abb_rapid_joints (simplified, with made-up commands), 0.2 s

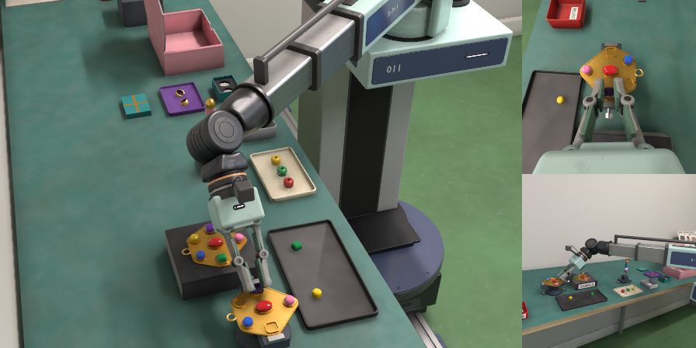R joints 52 86 116 120 46 -62 110, 655 -532 81, 76 6 -64, 8 -100 0, 14. Torso joints 580. Camera 1377 -742 858, -76 23 -61, 29 96 0
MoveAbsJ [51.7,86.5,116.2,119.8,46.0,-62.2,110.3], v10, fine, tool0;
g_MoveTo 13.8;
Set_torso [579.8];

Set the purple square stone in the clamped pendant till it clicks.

MoveAbsJ [51.6,86.6,116.8,120.4,45.5,-62.5,110.8], v20, fine, tool0;
g_MoveTo 28.8;
